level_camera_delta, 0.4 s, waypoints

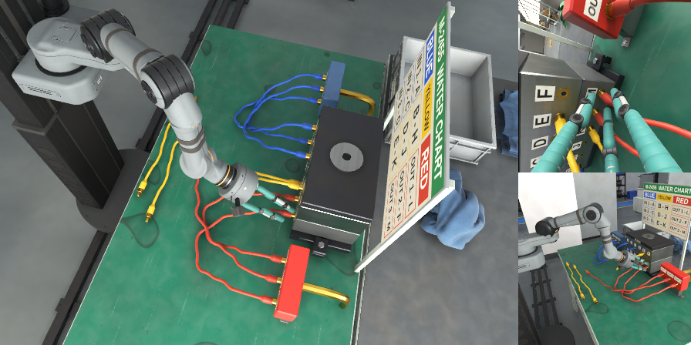R 129 1007 425, 79 58 -20, -49 41 -77, 36. Base. Camera 1081, 5 88 48, 100 -6 0

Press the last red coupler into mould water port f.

R497497501 B500500500
